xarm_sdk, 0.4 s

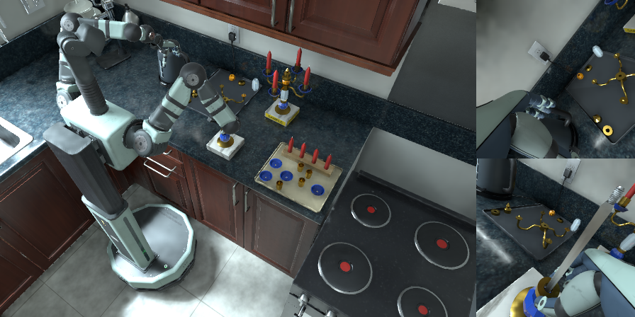R 403 -313 121, -7 41 -91, 99 17 0, 16, tips 13 19 104, 13 58 105, 6 37 56, -9 35 50. L 488 29 309, 0 0 -100, -100 0 0, 81, tips 13 10 103, 18 -89 104, 3 -89 105, -11 -90 102. Base. Camera -424 -937 1212, 52 35 -78, 54 -84 -1
right.set_servo_cartesian([403.0, -313.0, 121.1, -179.8, -24.4, 99.6])
right.set_gripper_position(171)
right.move_thumb(13.0, 18.8, 104.5)
right.move_index(12.6, 58.0, 105.3)
right.move_middle(5.8, 37.1, 56.3)
right.move_ring(-8.7, 34.6, 50.3)
left.set_servo_cartesian([487.7, 28.5, 308.9, 179.9, 0.1, -90.0])
left.set_gripper_position(850)
left.move_thumb(12.6, 10.3, 103.3)
left.move_index(17.7, -89.0, 104.3)
left.move_middle(3.4, -89.5, 105.3)
left.move_ring(-10.6, -90.1, 102.1)
base.move(0.0, 0.0, 0.0)

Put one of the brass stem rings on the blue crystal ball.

right.set_servo_cartesian([402.6, -312.9, 101.8, -179.8, -24.2, 99.5])
right.set_gripper_position(10)
right.move_thumb(13.4, 24.4, 103.5)
right.move_index(13.3, 52.5, 104.3)
right.move_middle(5.8, 37.2, 55.8)
right.move_ring(-8.8, 35.0, 49.8)
left.set_servo_cartesian([487.3, 28.4, 309.1, 179.9, 0.1, -90.0])
base.move(-0.1, 0.2, 0.0)
